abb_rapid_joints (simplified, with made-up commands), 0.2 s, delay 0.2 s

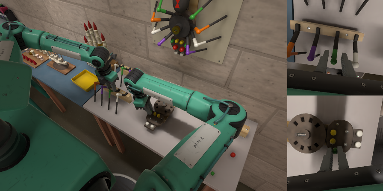R joints 81 15 -94 103 -104 100 -16, 503 -17 88, 7 -25 -97, -97 -25 0, 13. L joints 102 50 -112 120 88 -74 -112, 501 221 125, 4 0 -100, -1 -100 0, 30. Torso joints 583. Base. Camera 103 -323 801, 50 41 -76, 56 -82 -8
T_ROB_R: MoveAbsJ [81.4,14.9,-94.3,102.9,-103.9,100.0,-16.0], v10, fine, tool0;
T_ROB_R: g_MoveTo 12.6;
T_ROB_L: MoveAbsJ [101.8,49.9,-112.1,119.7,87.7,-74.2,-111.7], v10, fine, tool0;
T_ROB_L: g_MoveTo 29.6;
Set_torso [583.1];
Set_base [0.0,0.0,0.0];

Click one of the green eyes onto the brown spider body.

T_ROB_R: MoveAbsJ [80.8,14.9,-94.9,102.5,-104.7,99.3,-16.3], v30, fine, tool0;
T_ROB_R: g_MoveTo 0.0;
Set_base [0.0,0.1,0.0];
